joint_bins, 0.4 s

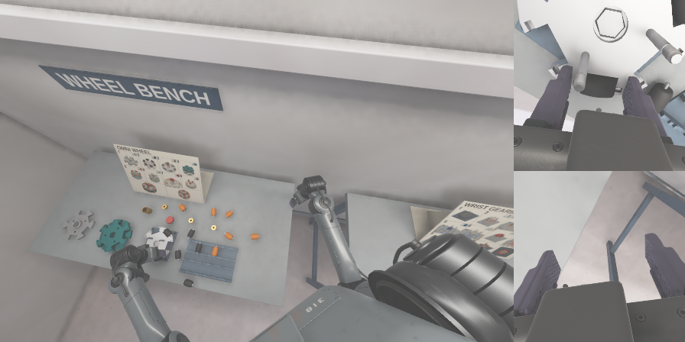R joints -20 -6 17 112 0 -91 -16, 300 -330 982, 0 0 -100, -3 -100 0, 94. L joints 5 6 21 74 -23 -80 -9, 426 394 906, 0 0 -100, -18 -98 0, 57. Torso joints 698. Base. Camera 212 -30 1809, 36 -21 -91, -50 -87 0

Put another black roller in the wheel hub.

128 128 128 128 128 128 128 255 120 117 140 161 116 105 123 154 128 128 128 128
